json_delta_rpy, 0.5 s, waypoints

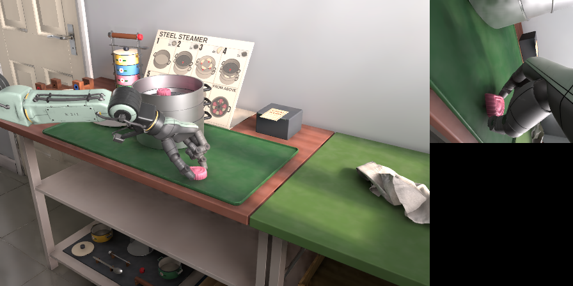R 365 -585 25, -7 -58 -81, 99 -12 0, 25, tips 20 25 149, 20 86 150, 8 53 90, -14 49 79. Camera -498 -1016 558, 83 36 -43, 40 -92 1

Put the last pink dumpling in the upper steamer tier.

{"arm": {"position": {"x": 11.8, "y": 7.5, "z": 35.4}, "rotation": {"roll": 0.0, "pitch": 0.0, "yaw": 4.2}, "grip": 0.06, "thumb": {"thumb_x": 0.0, "thumb_y": 9.2, "thumb_z": -2.1}, "index": {"index_x": 1.0, "index_y": -9.3, "index_z": -2.1}, "middle": {"middle_x": 0.1, "middle_y": 0.1, "middle_z": -6.9}, "ring": {"ring_x": 0.0, "ring_y": 0.0, "ring_z": -6.6}}}
